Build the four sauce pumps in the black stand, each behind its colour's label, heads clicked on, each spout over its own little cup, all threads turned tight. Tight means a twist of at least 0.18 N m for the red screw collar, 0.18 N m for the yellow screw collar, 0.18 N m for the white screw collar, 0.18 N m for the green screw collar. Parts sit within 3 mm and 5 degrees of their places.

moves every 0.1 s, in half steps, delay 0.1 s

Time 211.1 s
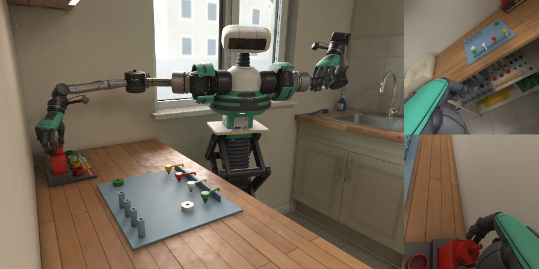C514 R363575488500600500504500400044t515518625i524576626m506576626r490540565l479539560e418520572 L619522537500600500575500566096t515512623i521394624m504394625r487393622l472396602e671517613

R500498503502496501500
hold
hold
R498500499500500500500t500503500i500497500m500497500
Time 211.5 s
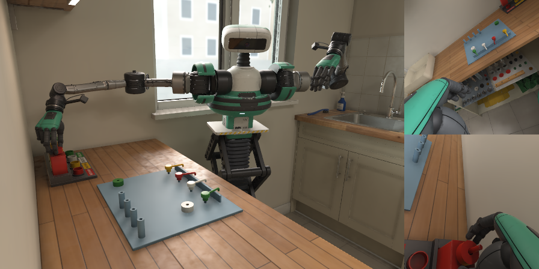C514 R363574489500600500509500400044t515518625i524576626m506576626r490540566l479539560e418521569 L619522537500600500575500566096t515512623i521394624m504394625r487393622l472396602e671517613

Rt500506500i500494500m500494500
Rm500494500
R500500500500504500500t500505500i500494500m500494500
R500500500500518500500t500501499i499498499m500498499
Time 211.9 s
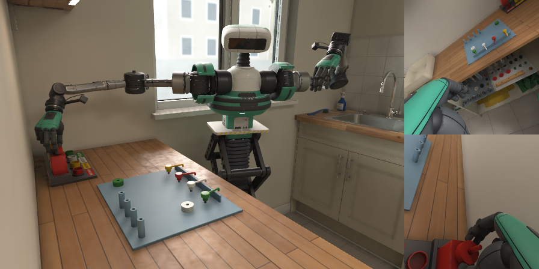C514 R363574488500600500509500400034t515522625i524571626m506570626r490540566l479539560e418521569 L619522536500600500575500566096t515512623i521394624m504394625r487393622l472396602e671517613

R500500500500532500500t501506498i499497499m500497498l500500499
R499500502500554500500t502512498i499495499m500496498r500500497l500500497
R499498502500572500500t502514497i499494499m500494498e504470552
R502496501499580502500r500500497l501500497
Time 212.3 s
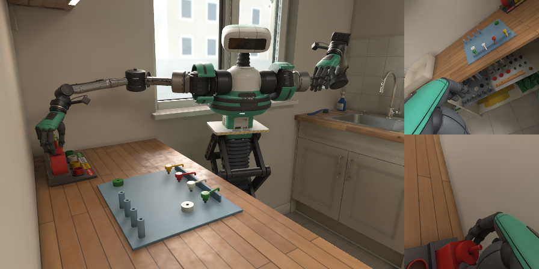C514 R363575488500600501478501403031t515523624i524570625m506569625r490540564l479539558e418518575 L619522536500600500575500566096t515512623i521394624m504394625r487393622l472396602e671517613

R501498498497580500500i499492498r500500497l501501498
R502498497497578500500l501501498
R501498498498580499500r500500497l500500498e502478484
R500500497498588499500
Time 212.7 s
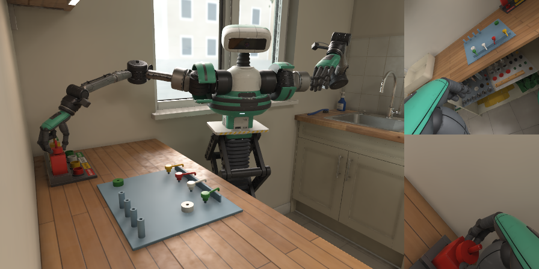C514 R363575489500600500427500431031t514524624i524570625m506569625r491540561l479540555e419509580 L619522537500600500575500566096t515512623i521394624m504394625r487393622l472396602e671517613

R500500497500598500500i499493499r500500497l500500498
R500500500500606500500
R500500500500610500500
R498500499500612500500r499501499l500501499
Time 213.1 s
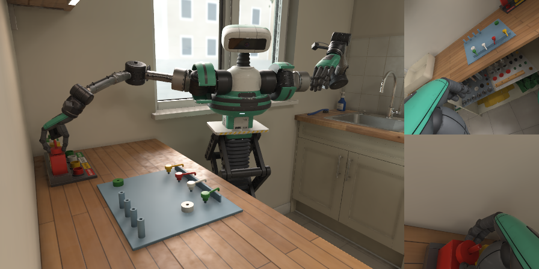C514 R363575488500600499400500498031t514524624i524570626m506569625r491540558l479540553e419510570 L619522537500600500575500566096t515512623i521394624m504394625r487393622l472396602e671517613

R500502500501604498500
R503504502503564500500
R505504504t503513497r500502499l500501499
R502500504501504498500
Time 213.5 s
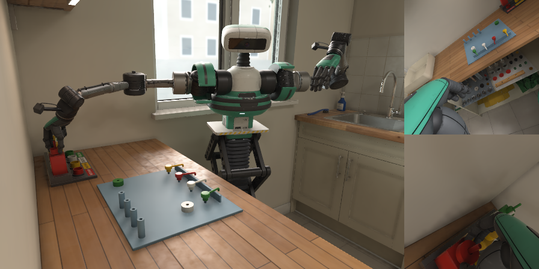C514 R363575488499600500415499553031t514524624i524570626m506569625r490541557l478541552e421520553 L619522536500600500575500566096t515512623i521394624m504394625r487393622l472396602e671517613

hold
hold
hold
Rt502512498r500501499
